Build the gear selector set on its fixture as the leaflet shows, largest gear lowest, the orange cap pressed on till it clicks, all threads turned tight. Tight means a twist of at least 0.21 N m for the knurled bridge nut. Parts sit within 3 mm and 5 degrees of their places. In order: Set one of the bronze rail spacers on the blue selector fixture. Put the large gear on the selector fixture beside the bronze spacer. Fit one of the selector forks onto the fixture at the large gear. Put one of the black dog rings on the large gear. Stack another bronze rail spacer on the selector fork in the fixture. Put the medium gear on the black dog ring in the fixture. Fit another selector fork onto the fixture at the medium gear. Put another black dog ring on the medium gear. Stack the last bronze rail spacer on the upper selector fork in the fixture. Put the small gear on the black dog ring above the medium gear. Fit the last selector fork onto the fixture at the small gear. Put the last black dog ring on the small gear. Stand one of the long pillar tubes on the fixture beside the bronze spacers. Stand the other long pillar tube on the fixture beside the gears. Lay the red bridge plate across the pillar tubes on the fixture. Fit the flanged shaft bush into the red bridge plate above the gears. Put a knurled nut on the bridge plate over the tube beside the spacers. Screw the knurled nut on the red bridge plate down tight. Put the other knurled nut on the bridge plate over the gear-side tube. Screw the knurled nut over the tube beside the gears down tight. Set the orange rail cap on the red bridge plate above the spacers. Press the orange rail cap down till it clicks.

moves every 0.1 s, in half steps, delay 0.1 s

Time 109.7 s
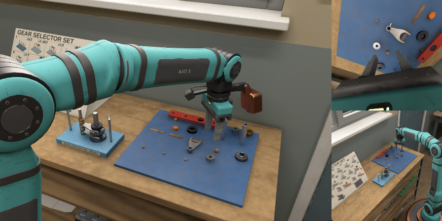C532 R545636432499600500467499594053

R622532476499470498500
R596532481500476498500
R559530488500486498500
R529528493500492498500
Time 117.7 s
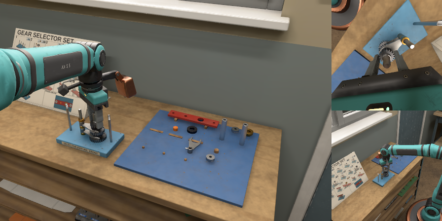C532 R447637446501600500438500579041

R500496500500500500507
R500484500
R500466500
R500436498
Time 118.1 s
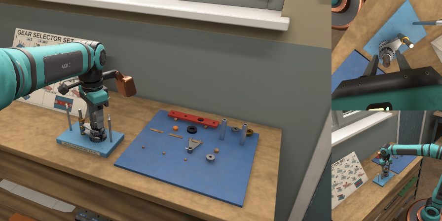C532 R447636446500600500438500579048

R500412498
R507404496500498500500
R520414495500496500500
R548448492500490500500
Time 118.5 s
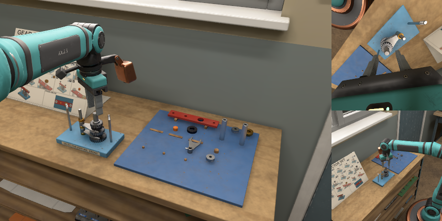C532 R448622446501600500438500578048

R578484487500486500488
R606520482500480500500
R625536479500476500500
R636544475500474500500
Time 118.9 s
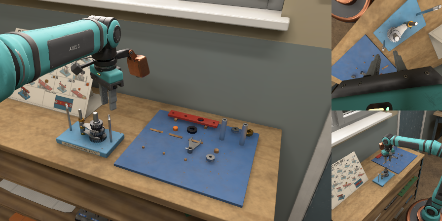C532 R462619444500600500431500572036

R639546474500472498500
R641548474500472498500
R638546476500472498500
R640546476500474498500
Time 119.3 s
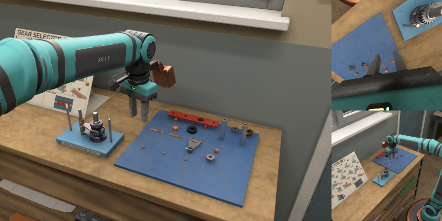C532 R486628440500600500420500560036

R638546478500474498500
R634546477499474498500
R627544479499474498500
R606542480499478498500
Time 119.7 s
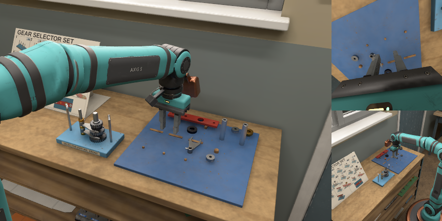C532 R510636436500600500411500546036

R583540484500484498500
R548534490
R522528495500496500500
R504516499
